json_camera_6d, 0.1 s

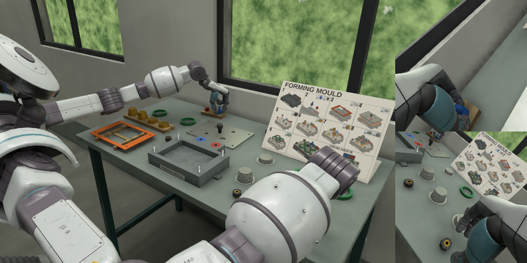R 294 229 818, 3 90 44, 35 -42 84, 41, tips 21 27 153, 33 89 154, 9 89 154. L 116 -114 1611, 3 90 44, -91 21 -37, 9, tips 21 -37 153, 23 -78 155, 8 -54 93. Base. Camera 1511, -3 -90 -44
{"right": {"position": [0.294, 0.229, 0.818], "rotation": [-0.938, -0.129, 0.323, 0.346, -0.425, 0.837], "gripper": 0.041, "thumb": [0.021, 0.027, 0.153], "index": [0.033, 0.089, 0.154], "middle": [0.009, 0.089, 0.154]}, "left": {"position": [0.116, -0.114, 1.611], "rotation": [0.420, 0.386, -0.821, -0.907, 0.209, -0.365], "gripper": 0.009, "thumb": [0.021, -0.037, 0.153], "index": [0.023, -0.078, 0.155], "middle": [0.008, -0.054, 0.093]}, "base": [0.000, 0.000, 0.000]}

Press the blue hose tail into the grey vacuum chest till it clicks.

{"right": {"position": [0.294, 0.229, 0.818], "rotation": [-0.938, -0.128, 0.323, 0.346, -0.425, 0.837], "gripper": 0.042, "thumb": [0.021, 0.027, 0.153], "index": [0.034, 0.089, 0.154], "middle": [0.009, 0.089, 0.154]}, "left": {"position": [0.116, -0.114, 1.611], "rotation": [0.420, 0.386, -0.821, -0.907, 0.209, -0.366], "gripper": 0.000, "thumb": [0.022, -0.044, 0.152], "index": [0.024, -0.070, 0.153], "middle": [0.008, -0.054, 0.092]}, "base": [0.000, 0.000, 0.000]}
